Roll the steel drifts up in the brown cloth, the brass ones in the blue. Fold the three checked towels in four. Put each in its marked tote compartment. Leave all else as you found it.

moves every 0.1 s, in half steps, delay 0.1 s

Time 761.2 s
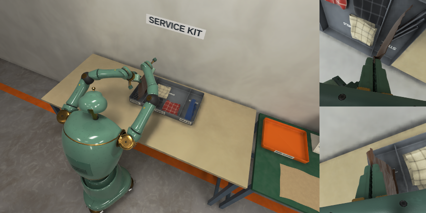C552 R496760557509569571589527463002e503734448 L479760517546578543412531537003e384738498

hold
hold
hold
hold
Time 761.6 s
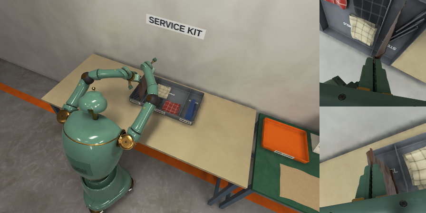C552 R496760557509569571589527463002e503734448 L479760517546578543412531537003e384738498

hold
hold
hold
hold
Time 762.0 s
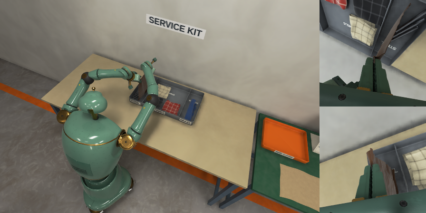C552 R496760557509569571589527463002e503734448 L479760517546578543412531537003e384738498

hold
hold
hold
hold
